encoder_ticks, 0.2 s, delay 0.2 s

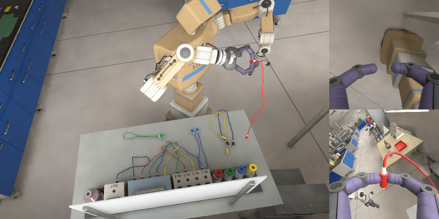R joints 138 51 -79 105 -57 13 -104, 446 -157 681, 69 66 -30, 40 -69 -60, 6, tips 0 -12 128, 0 11 129. L joints 113 39 -126 111 -65 16 -98, 337 294 172, -13 -3 -99, 24 -97 0, 21, tips 0 19 130, 0 -19 131. Torso joints 569. Base. Camera 607 -859 1312, -41 38 -83, 77 64 -9
3618,2631,1152,3242,1403,2198,860,6,0,-12,128,0,11,129,3331,2494,610,3309,1311,2230,930,21,0,19,130,0,-19,131,569,0,0,2048

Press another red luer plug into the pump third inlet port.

3618,2630,1152,3244,1403,2196,862,0,0,5,116,0,-17,107,3331,2494,610,3309,1311,2230,930,22,0,20,130,0,-19,131,569,0,0,2048
